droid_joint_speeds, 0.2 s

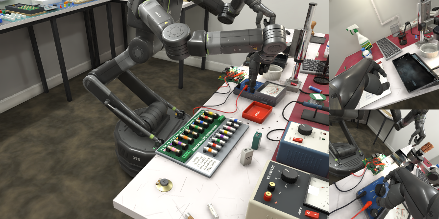R joints 79 42 -57 60 104 -101 -84, 546 -289 42, -7 -2 -100, -25 97 0, 32, tips 15 14 124, 15 79 125, 6 44 74, -10 40 66, -22 39 60. L joints 59 33 -40 120 36 -92 56, 531 109 109, 10 -22 -97, -99 2 -11, 6, tips 15 -31 124, 15 -62 126, 6 -44 74, -10 -40 66, -21 -39 60. Torso joints 177. Base. Camera 647 -1301 516, -35 77 -53, 91 41 -1

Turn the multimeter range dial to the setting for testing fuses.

[0.00, 0.00, 0.00, 0.00, 0.00, 0.00, 0.00, 0.74, 0.000, 0.019, 0.000, 0.000, -0.018, 0.000, 0.000, 0.000, 0.000, 0.000, 0.000, 0.000, 0.000, 0.000, 0.000, 0.00, 0.00, 0.00, 0.00, 0.00, 0.00, 0.00, 0.93, 0.000, 0.000, 0.000, 0.000, 0.000, 0.000, 0.000, 0.000, 0.000, 0.000, 0.000, 0.000, 0.000, 0.000, 0.000, 0.000, 0.000, 0.000, 0.00]
